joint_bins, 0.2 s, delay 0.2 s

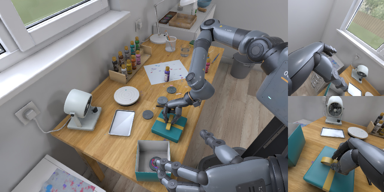R joints 12 85 -33 138 -154 68 -58, 445 -234 51, 31 32 -89, 71 -70 0, 10, tips 16 32 123, 25 59 125, 6 60 124, -13 41 61. L joints 43 54 -7 113 -115 67 -95, 574 74 410, 25 -84 -47, -95 -30 3, 96, tips 17 13 122, 29 -106 124, 6 -107 125, -18 -107 121. Torso joints 574. Camera 686 202 727, -18 -68 -71, -95 30 -4

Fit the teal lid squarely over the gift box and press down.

132 137 135 133 141 130 128 0 128 128 128 128 128 128 128 128 128 128 129 127 128 128 128 128 128 128 128 255 128 128 128 128 128 128 128 128 128 128 128 128 128
